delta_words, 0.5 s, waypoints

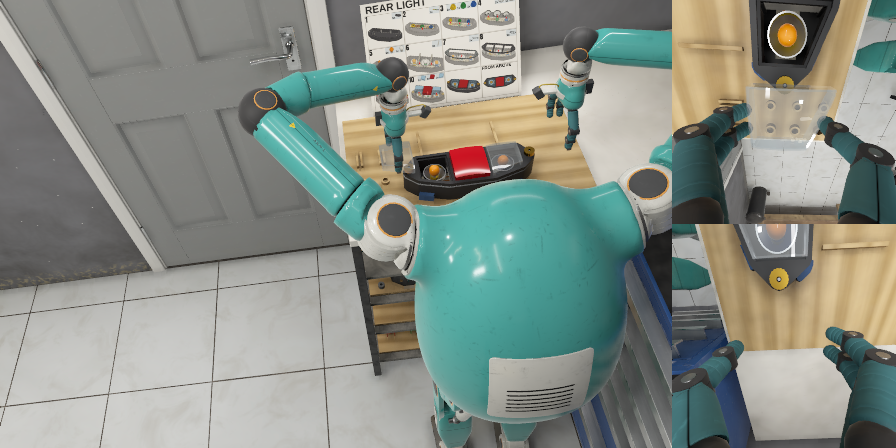R 400 1072 1058, -1 100 1, -8 -1 100, 90, tips 0 -54 146, 12 53 146, -12 53 147. L 9 1077 1026, -1 100 -1, 7 -1 -100, 73, tips 0 46 145, 12 -43 147, -12 -43 147. Base. Camera 2099, -10 79 61, 99 12 0

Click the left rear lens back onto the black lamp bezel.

R right 101 up 21 away 10 tipaway 0 open 1t500500500i500500501m500500500 L right 87 down 22 away 7 tipaway 1 close 15t500469494i500528495m500528495 B500500500
